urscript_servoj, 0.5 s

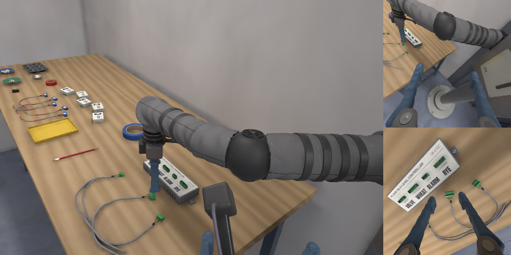R joints 91 -23 100 62 -65 -98 -32, 665 -305 70, 0 0 -100, -39 92 0, 62. L joints 56 43 -23 126 -94 103 -36, 358 77 350, -15 -83 -53, -97 2 24, 124. Camera 398 337 680, 20 -84 -51, -96 -27 6
servoj([1.5798, -0.4101, 1.7383, 1.0903, -1.1304, -1.7157, -0.5510]) # right
rq_move(127) # right
servoj([0.9795, 0.7433, -0.3948, 2.1934, -1.6369, 1.7890, -0.6246]) # left
rq_move(0) # left

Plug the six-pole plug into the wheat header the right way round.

servoj([1.5595, -0.3980, 1.7360, 1.0479, -1.1411, -1.7202, -0.5401]) # right
rq_move(154) # right
